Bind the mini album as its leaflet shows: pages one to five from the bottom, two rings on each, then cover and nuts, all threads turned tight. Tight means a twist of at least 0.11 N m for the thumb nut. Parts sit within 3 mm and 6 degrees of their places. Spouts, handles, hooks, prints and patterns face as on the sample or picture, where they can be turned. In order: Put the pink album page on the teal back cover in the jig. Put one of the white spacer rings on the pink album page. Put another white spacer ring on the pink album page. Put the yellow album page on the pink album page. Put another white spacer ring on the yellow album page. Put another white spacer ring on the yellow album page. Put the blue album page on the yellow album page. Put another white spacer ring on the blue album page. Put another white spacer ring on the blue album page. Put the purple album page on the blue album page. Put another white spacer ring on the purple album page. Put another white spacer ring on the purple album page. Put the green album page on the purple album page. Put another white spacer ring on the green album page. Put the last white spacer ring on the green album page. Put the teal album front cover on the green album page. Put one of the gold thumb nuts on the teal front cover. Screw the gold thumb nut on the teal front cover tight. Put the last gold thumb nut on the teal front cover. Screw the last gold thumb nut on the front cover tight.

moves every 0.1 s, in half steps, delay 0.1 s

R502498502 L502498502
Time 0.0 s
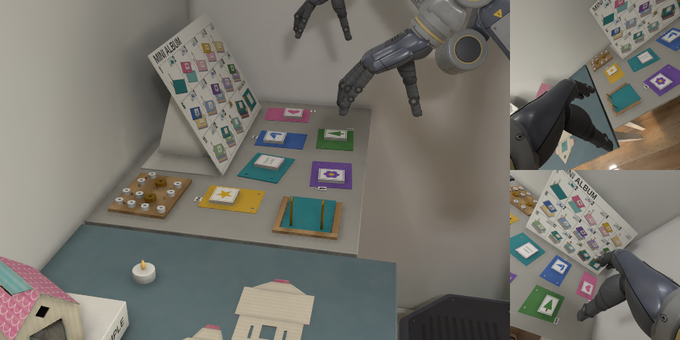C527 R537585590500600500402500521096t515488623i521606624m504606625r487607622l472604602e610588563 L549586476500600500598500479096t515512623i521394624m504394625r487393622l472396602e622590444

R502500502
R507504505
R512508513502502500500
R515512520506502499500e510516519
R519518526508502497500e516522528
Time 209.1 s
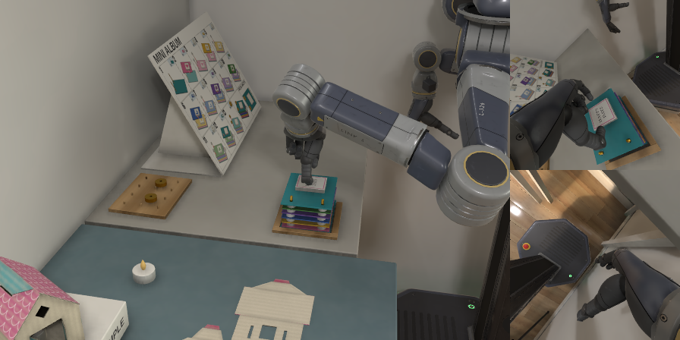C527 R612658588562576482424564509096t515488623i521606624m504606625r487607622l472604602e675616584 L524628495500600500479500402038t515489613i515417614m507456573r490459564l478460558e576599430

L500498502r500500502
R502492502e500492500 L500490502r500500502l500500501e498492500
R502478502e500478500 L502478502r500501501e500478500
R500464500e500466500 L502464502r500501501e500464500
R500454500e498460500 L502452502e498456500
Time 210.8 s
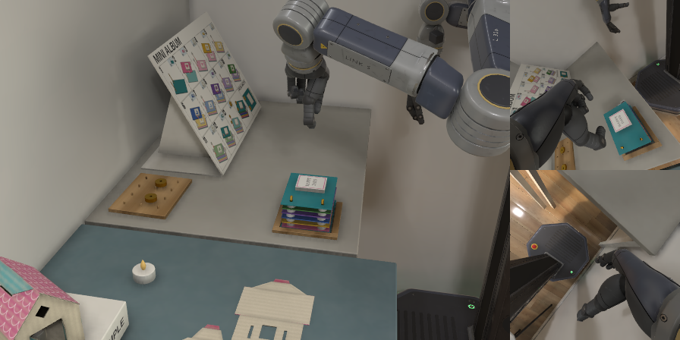C527 R612629588563576482424564508096t515488623i521606624m504606625r487607622l472604602e675586584 L523599495500600500479500402038t515489613i515417614m507457574r490460566l479461560e576569431

hold
hold
R502498502
hold
Lt501502503i500497504m499500504
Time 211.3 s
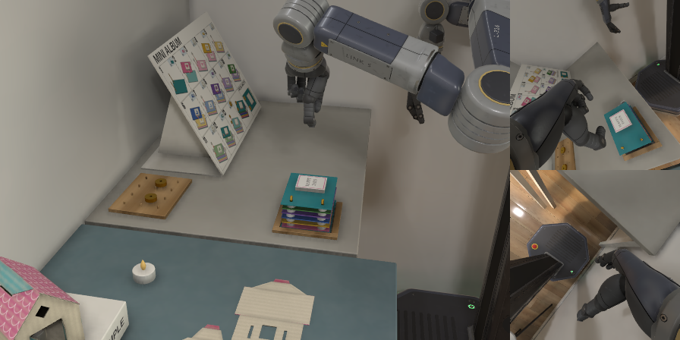C527 R612629588562576482424564509096t515488623i521606624m504606625r487607622l472604602e675586584 L524599495500600500479500402038t515489613i515417614m507457574r490460566l479461560e576569430

Lt502508508i502490509m499498520
Lt501515510i504482510m498477541
Lt501518507i506483506m500445545
Lt499514503i506488501m501446530
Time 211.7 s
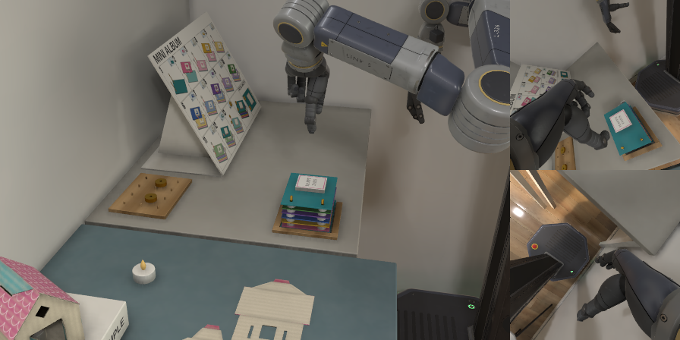C527 R612629588562576482424564509096t515488623i521606624m504606625r487607622l472604602e675586584 L524599495500600500479500402071t516503623i519399624m504437615r490460566l479461560e576569430

Lt501508501i505496500m502462511
Lt499503500m501481500
Lt499502500
hold
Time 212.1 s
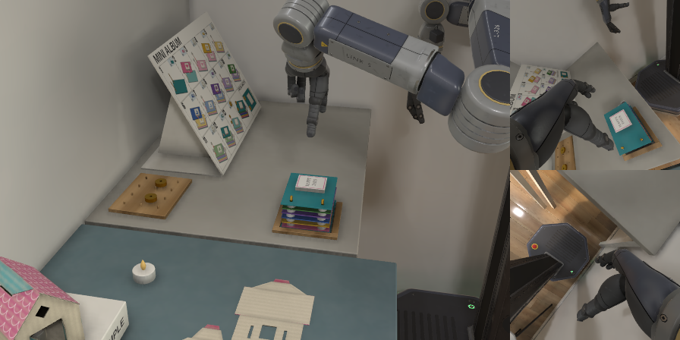C527 R612629588562576482424564509096t515488623i521606624m504606625r487607622l472604602e675586584 L524599495500600500479500402096t516512623i524394624m506395625r490460566l479461560e576569430

L500500502t499496501i500507501m500505500
L492502503500496500500t500486501i500516501m500513500
L481506506500490500500t500485501
L465510512500480500500i500512500m500512500
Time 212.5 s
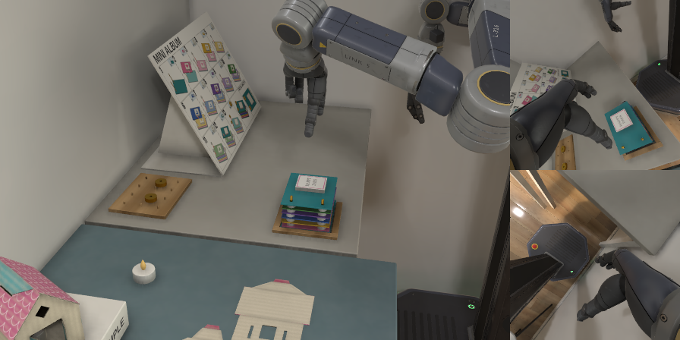C527 R612629588562576482424564509096t515488623i521606624m504606625r487607622l472604602e675586584 L521600495500600500482500402081t515503624i524408625m506405625r490460566l479461560e575570431

L450516516500472500500i500512500m500512500
L440520518500468500500i500512500m500512500
L434520520500464502500t500499498i500512500m500512500e475504513
L432520521500462502500t500490500i500512500m500512500e475502513
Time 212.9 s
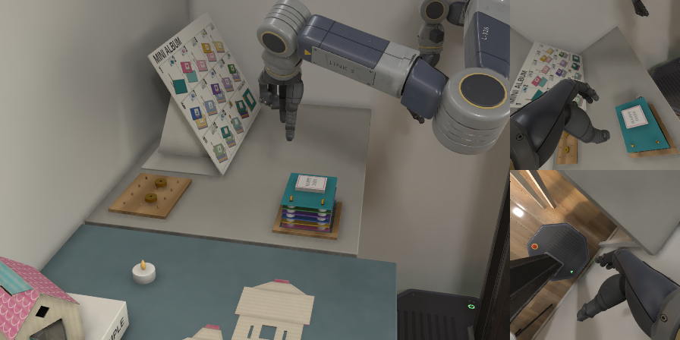C527 R612629588562576482424564509096t515488623i521606624m504606625r487607622l472604602e675586584 L508604499500600500506500400061t515496624i524422625m506419625r490460566l479461560e569571434

L432522521500462502500t500488500i500505500m500512500e474504515
L434522520500464502500t500488500i500505500m500505500e472504518
L434522520500464502500t500489500i500503500m500505500e472506520
L432522523502462502500t500493500i500501500m500501500e470506522
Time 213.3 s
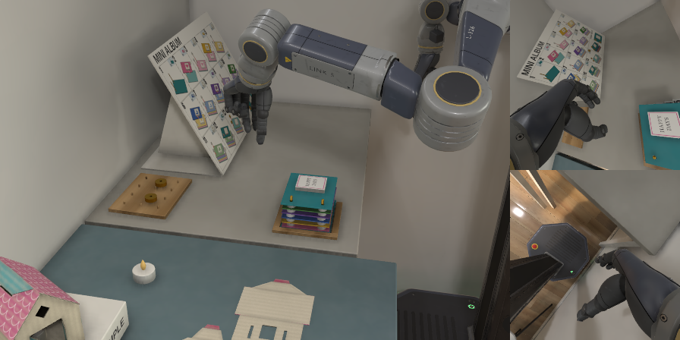C527 R612629588562576482424564509096t515488623i521606624m504606625r487607622l472604602e675586584 L493610503500600500534500406038t515483625i524430625m506429625r490460566l479461560e563572438

L432520523502462502500t500497499i500503499m500504499r500500499l500500499
L434520520500464502500t500498500i500501500m500501500r499500500l500499500
L434520520498464502500t500498500m500501500
L432522521500462502500t500493499i500503500m500502500r500500499l500500499
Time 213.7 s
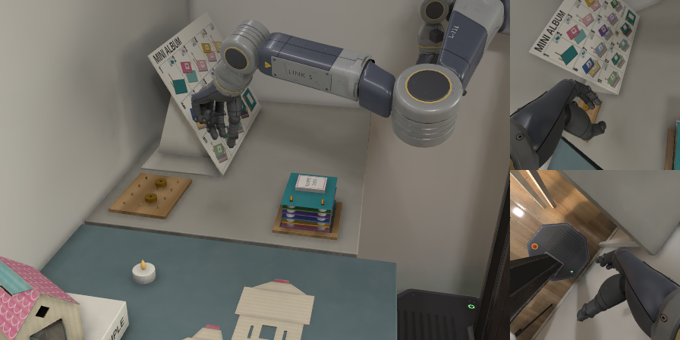C527 R612629588562576482424564509096t515488623i521606624m504606625r487607622l472604602e675587584 L478615508500600501559501419032t515478624i524432625m506431625r490460566l479461559e555573444

L432520521500462502500t500499500i500501500m501500500r501500500l500501500e464494531
L432520521500462502500t500495499i500502499m500502499r500500499l500500499e462490533
L432520519500462502500t499500500i500498500m500499500r500500501l500500501e461494539
L432522521500464502500e459494543
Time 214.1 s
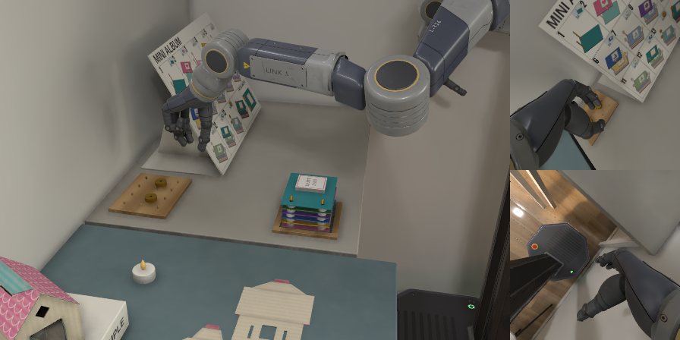C527 R612629588562576483424564509096t515488623i521606624m504606625r487607622l472604602e675586584 L462620512500600501579501439026t515474624i524433625m506433624r490460565l478461559e547571452

L434522520498464502500t500501501
L444530517498468502500
L455538514500476502500
L473544507500484502500
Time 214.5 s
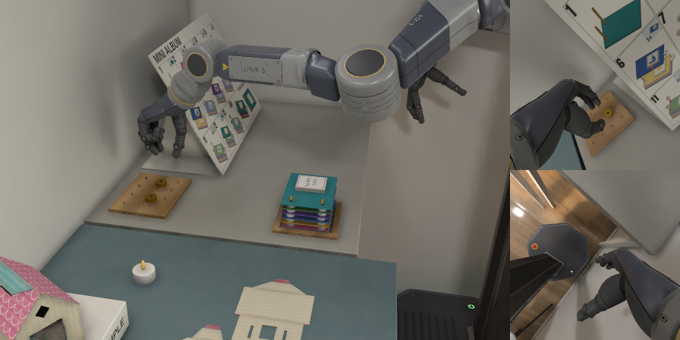C527 R612629588562576482424564508096t515488623i521606624m504606625r487607622l472604602e675586584 L449627516499600501591501459028t515475625i524431625m506432625r490460566l478461560e539571462

L486544504498490502500
L496540500
L502532502
L502516500
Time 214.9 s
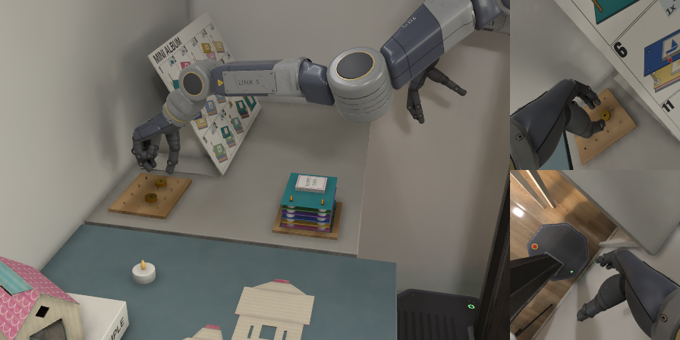C527 R612629588562576482424564508096t515488623i521606624m504606625r487607622l472604602e675586584 L447636516499600500593501463028t515475625i524431625m506432625r490460566l478461560e539574467

hold
hold
hold
L502508502
L502518502
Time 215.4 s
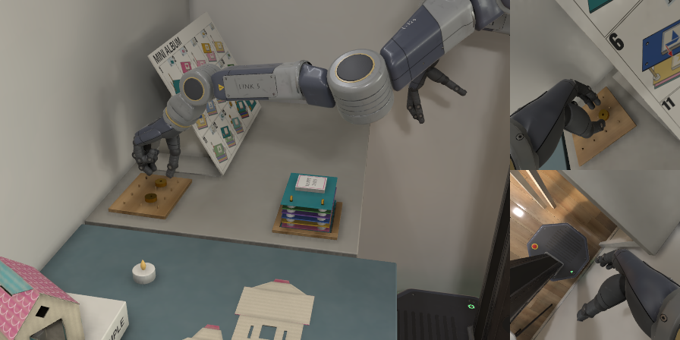C527 R612629588562576482424564508096t515488623i521606624m504606625r487607622l472604602e675586584 L447637516498600500593502463028t515475625i524431625m506432625r490460566l478461560e539574467

L502520500
L502514500
L502512500
L502512502
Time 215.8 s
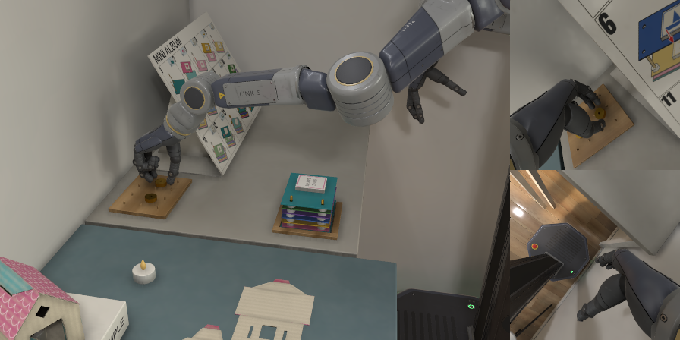C527 R612629588562576482424564508096t515488623i521606624m504606625r487607622l472604602e675586584 L447642516498600500593502463028t515475625i524431625m506432625r490460566l478461560e539576469

Le498496502
L502502500
hold
Lt500495499i500503500m500503500
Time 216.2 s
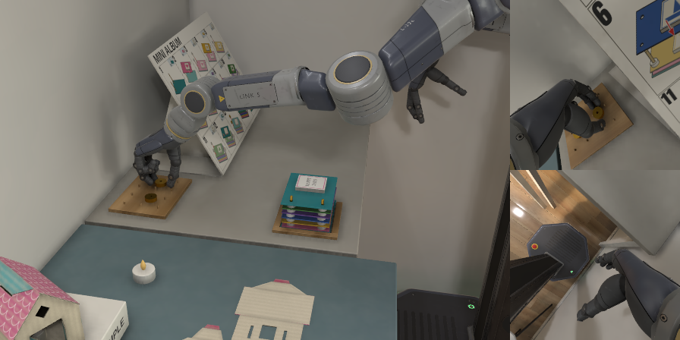C527 R612629588562576482424564508096t515488623i521606624m504606625r487607622l472604602e675586584 L447643516498600500593502463028t516475625i524431625m506432625r490460566l478461560e539575469

Lt499494499i500504500m500504500
Lt499494500i500504500m500504500
L502498502i500504500m500504500
Lt500501500i500502500m500501500
